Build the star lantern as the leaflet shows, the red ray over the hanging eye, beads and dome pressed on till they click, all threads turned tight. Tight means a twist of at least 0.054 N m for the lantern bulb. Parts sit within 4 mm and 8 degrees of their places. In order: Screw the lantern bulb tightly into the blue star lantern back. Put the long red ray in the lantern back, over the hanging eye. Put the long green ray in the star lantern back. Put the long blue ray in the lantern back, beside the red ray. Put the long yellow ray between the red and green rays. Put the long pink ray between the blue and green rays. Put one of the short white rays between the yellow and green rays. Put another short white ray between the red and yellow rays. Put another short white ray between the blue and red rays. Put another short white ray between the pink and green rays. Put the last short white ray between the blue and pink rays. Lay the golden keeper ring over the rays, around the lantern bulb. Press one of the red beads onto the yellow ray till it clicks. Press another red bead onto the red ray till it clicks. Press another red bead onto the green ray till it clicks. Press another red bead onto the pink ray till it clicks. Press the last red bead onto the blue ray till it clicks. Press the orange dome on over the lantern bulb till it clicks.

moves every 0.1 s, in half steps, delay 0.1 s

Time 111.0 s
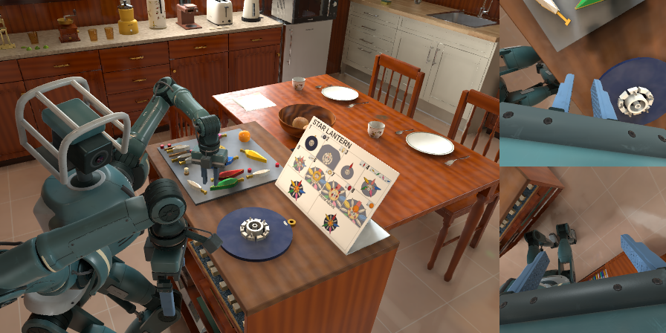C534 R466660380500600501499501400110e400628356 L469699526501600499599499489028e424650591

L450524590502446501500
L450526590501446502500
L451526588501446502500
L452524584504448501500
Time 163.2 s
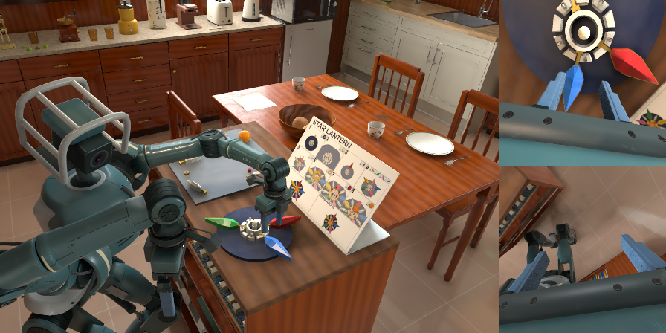C534 R466660380500600501499501400110e400628356 L522709486500600500575500566052e472668544

L490500597
L489500599499496502500
L488502598499496502500
L487502600500496500500
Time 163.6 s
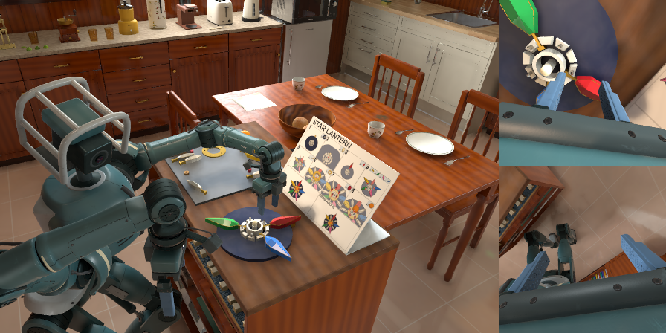C534 R466660380500600501499501400110e400628356 L519709508500600499573500568052e466670562

L489500601502496501500
L489498599501496502500
L489500599500496500500
L487500600500496500500
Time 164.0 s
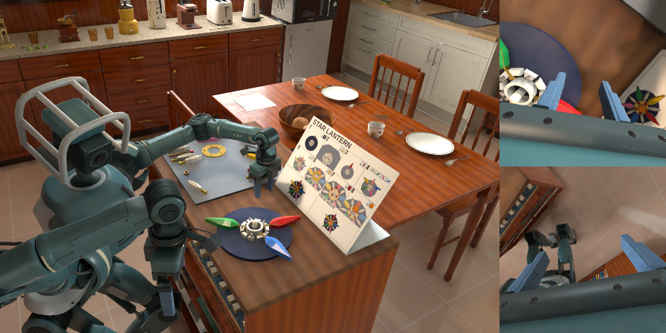C534 R466660380500600501499501400110e400628356 L517709530500600499571500570052e457671576

L487500600e456500546
L489500599500496500500
L489500599500496500500
L488500598502496501500
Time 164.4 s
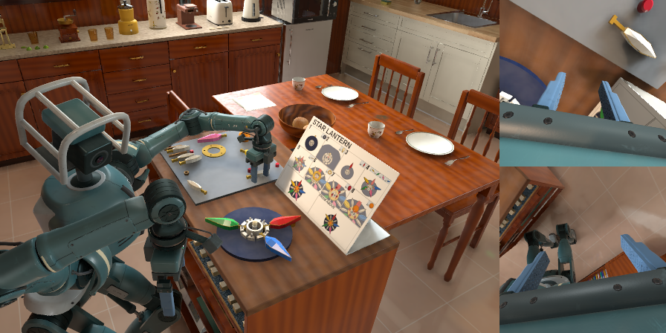C534 R466660380500600501499501400110e400628356 L514709552501600499569500572052e447672585

L488500598502496501500
L489500599500496500500
L489500599500496500500
L488500598500496500500
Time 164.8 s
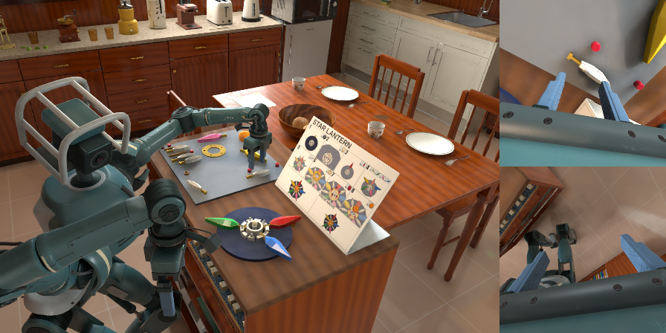C534 R466660380500600501499501400110e400628356 L511710575500600499567500574052e439674591

L488500598500496500500
L489504599502496501500
L489508592502496501500
L491516578
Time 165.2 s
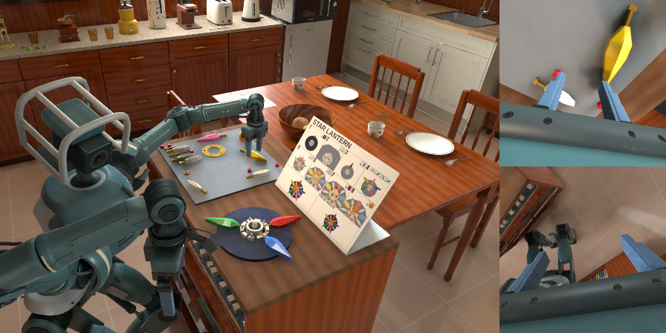C534 R466660380500600501499501400110e400628356 L509710597500600500565500576052e436675593

L493522562500498500500
L495522540
L497516524502498499500
L499508510
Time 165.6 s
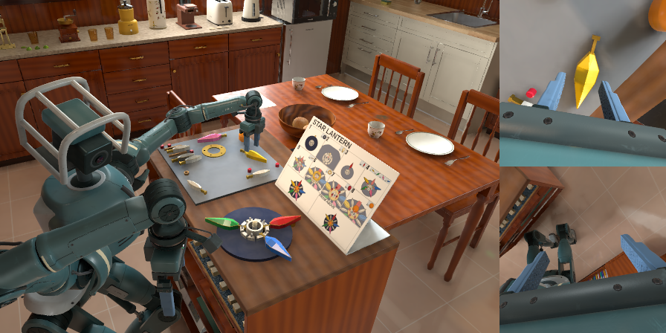C534 R466660380500600501499501400110e400628356 L507714609500600499564501577052e435676593

L499502502500500500500
hold
hold
L501512498
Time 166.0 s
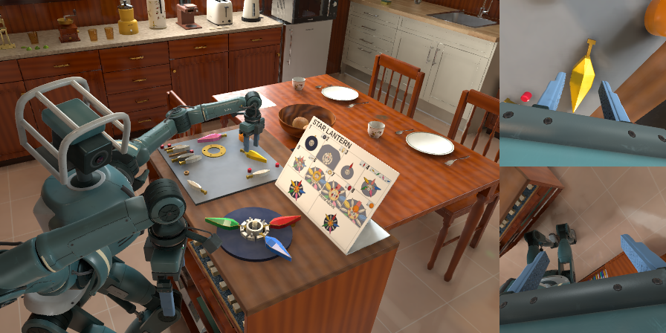C534 R466660380500600501499501400110e400628356 L507715610500600500564500577052e435676593

L502526499
L502534501
L499534502
L498524501
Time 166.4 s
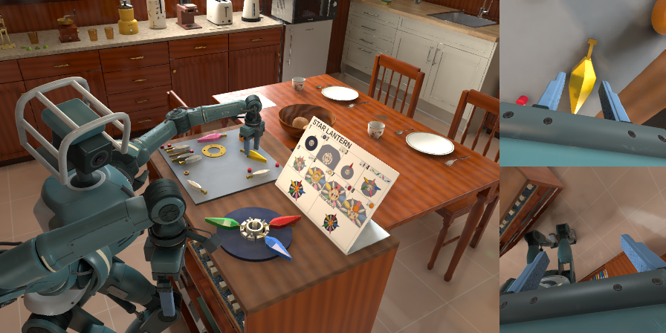C534 R466660380500600501499501400110e400628356 L507721609500600500564500577052e435678594

L500512500
hold
L500502500
L500502500
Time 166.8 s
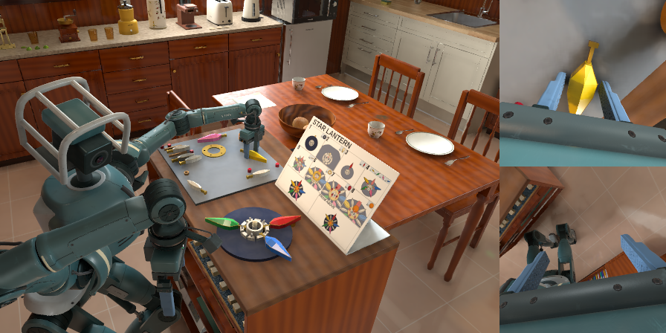C534 R466660380500600501499501400110e400628356 L507723609500600500563500577052e434679594

hold
L500500500500500500460
L500500500500500500460e500494500
L500500500500500500460e500492500
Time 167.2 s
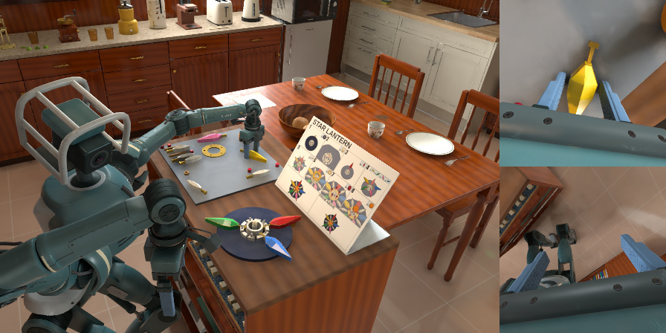C534 R466660380500600501499501400110e400628356 L507724610500600500563500577044e434678594

L500498500500500500461
hold
hold
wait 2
L500490500
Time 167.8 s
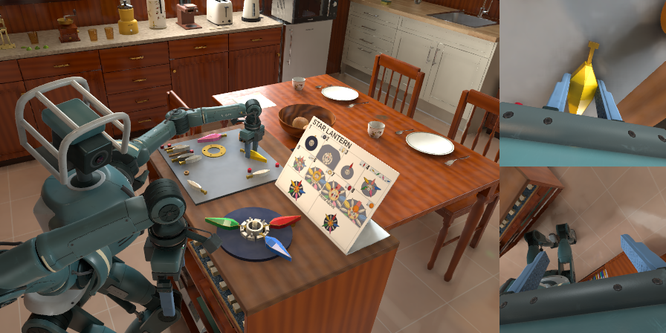C534 R466660380500600501499501400110e400628356 L507723610500600500563500577037e434678594

L501478498
L501458498500498500500
L500442494500496500500
L501444482500486500500
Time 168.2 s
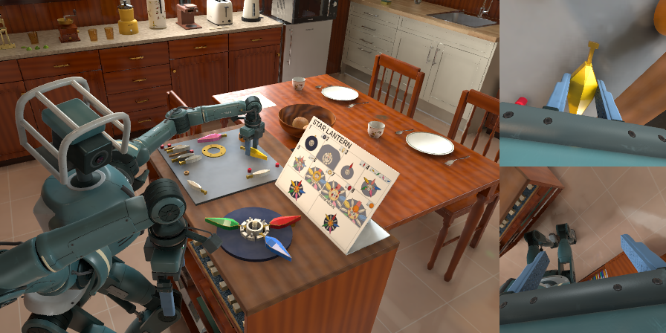C534 R466660380500600501499501400110e400628356 L507717609500600500563500578037e435675593

L501458465500476500500
L501476444500462500500
L499490427500450500500
L500498417500442500500
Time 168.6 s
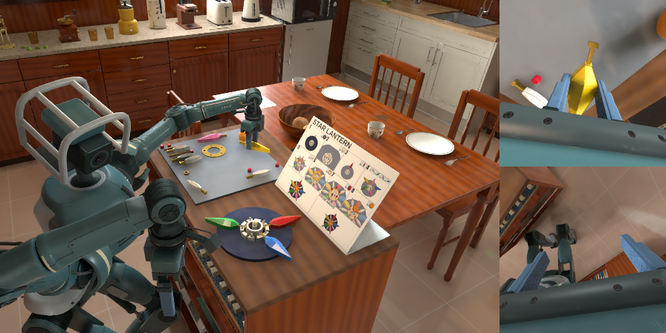C534 R466660380500600501499501400110e400628356 L507709599501600500543500590037e435674593

L500500409500436500500
L501500405498434499500
L501500405498432499500
L501500407500432500500e518490488
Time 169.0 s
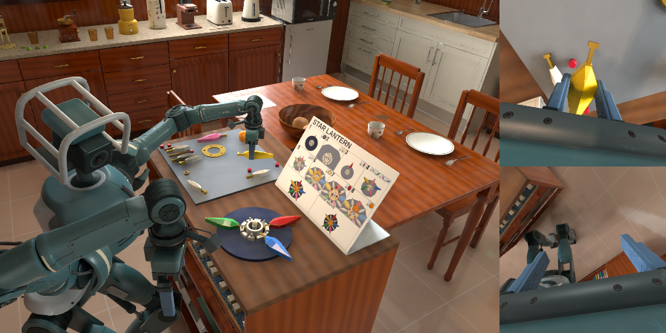C534 R466660380500600501499501400110e400628356 L508708579501600500496500600037e437674593

L499500406500434500500
L499498404498434499500
L501500407498432499500
L501500407500432500500
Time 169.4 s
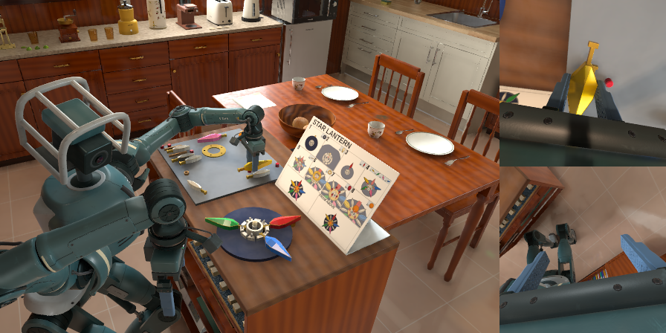C534 R466660380500600501499501400110e400628356 L508708558501600500447501585037e442672589

L501500405500434500500
L501500405498434499500
L501500407498434499500
L501500407498434499500e538480459
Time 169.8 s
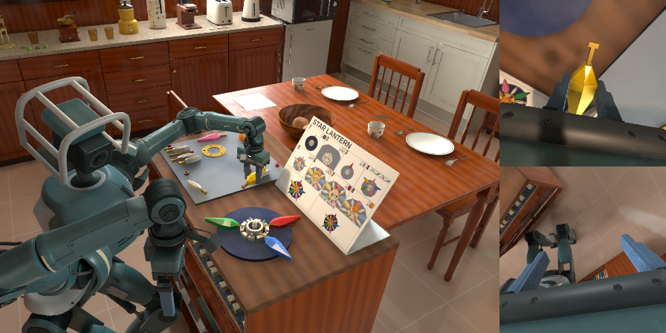C534 R466660380500600501499501400110e400628356 L508708537501600499412501548037e451671581

L500500411500436500500e536484458
L498504423500444500500e534490460
L500508438498454499500
L501508457498468499500
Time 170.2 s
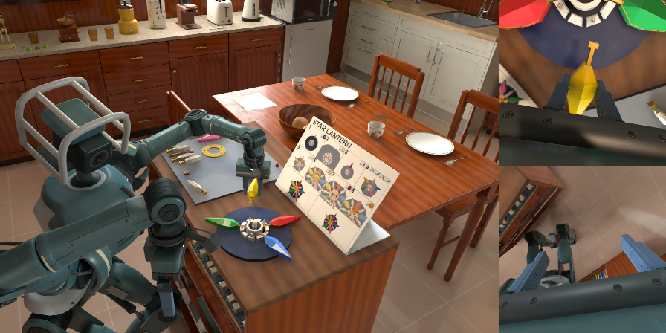C534 R466660380500600501499501400110e400628356 L508709518501600500400501505037e458668573

L501508475499482502500
L501506490
L501502498498498499500
L500500500
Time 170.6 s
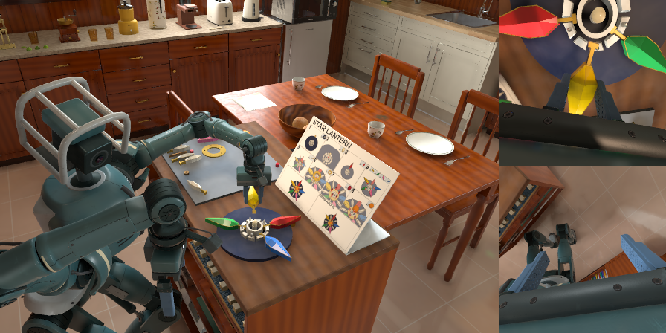C534 R466660380500600501499501400110e400628356 L508711513501600499400500493037e460668571

hold
L500502500
L500512500
L499524502502502501500
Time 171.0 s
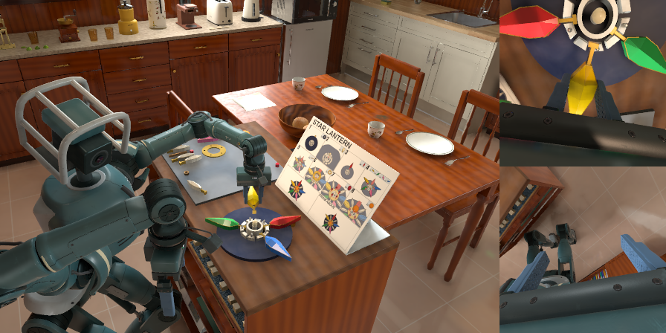C534 R466660380500600501499501400110e400628356 L508711513501600498400501493037e460669571

L499534502
L500536500
L500530500
L500524500
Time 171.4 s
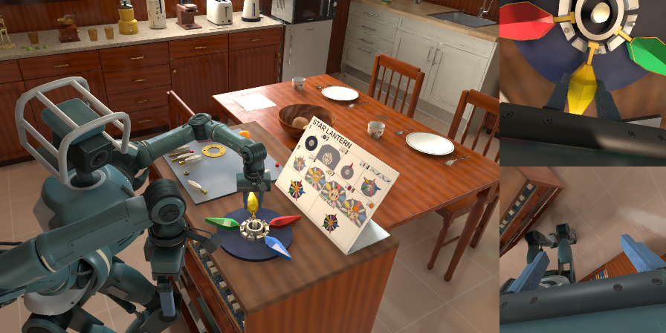C534 R466660380500600501499501400110e400628356 L508718513501600499400501493037e460672571

L500518500
L500516500
L498512499
L500508500
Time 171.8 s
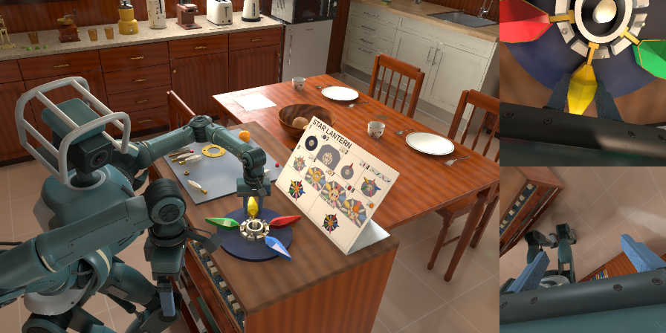C534 R466660380500600501499501400110e400628356 L508722513501600499400501493037e460673572

hold
L500502500
hold
hold
L498502499500500500515
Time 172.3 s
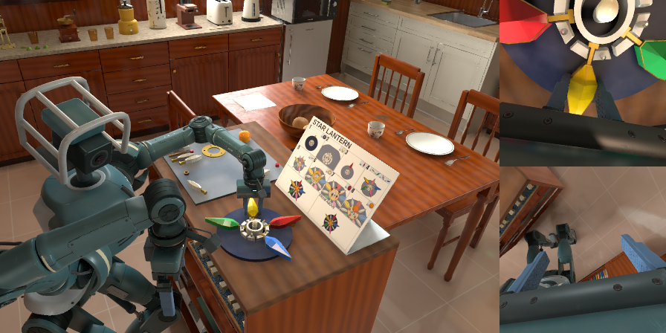C534 R466660380500600501499501400110e400628356 L508723513501600499400501493037e460673572

hold
hold
hold
hold
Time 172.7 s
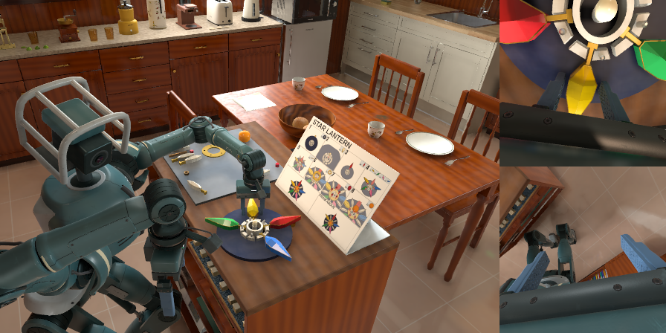C534 R466660380500600501499501400110e400628356 L508723513501600499400501493052e460674572

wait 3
L502488501
L500476500
L499460502
L498448508500502500500
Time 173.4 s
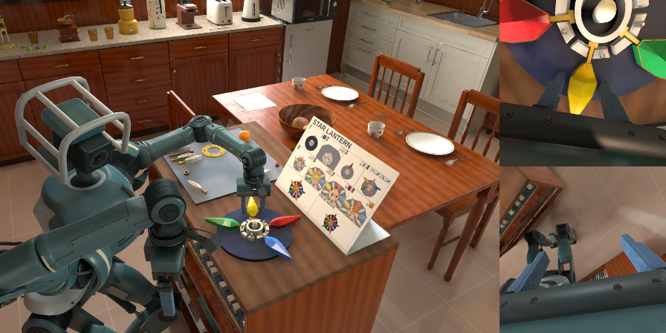C534 R466660380500600501499501400110e400628356 L508720513501600499400501493052e460672572

L492450523500506500500
L487462540500510500500
L482480559500514500500
L475494576500518500500
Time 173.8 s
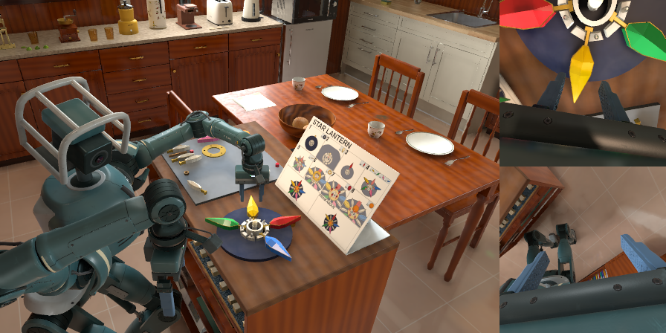C534 R466660380500600501499501400110e400628356 L506710520501600499400501499052e455669577

L472500588500522500500
L470500595499524502500
L467500597501524502500
L468502595502524501500
